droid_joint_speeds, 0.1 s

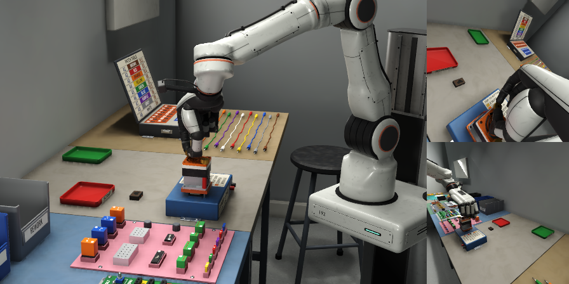R joints 11 12 97 -67 102 84, 522 -221 952, 0 0 -100, -48 -88 0, 2, tips 22 49 154, 26 83 157, 9 62 96, -14 58 86, -30 57 78. Torso joints 387. Base. Camera 1480 872 1434, -66 -69 -29, -73 68 1

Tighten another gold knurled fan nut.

[0.18, 0.63, -0.86, -0.22, 1.47, 0.44, 1.00, 0.007, 0.013, -0.010, 0.000, 0.000, 0.000, 0.000, 0.000, -0.010, 0.000, 0.002, -0.011, 0.000, 0.000, 0.000, 0.000, 0.000, 0.000, 0.00]
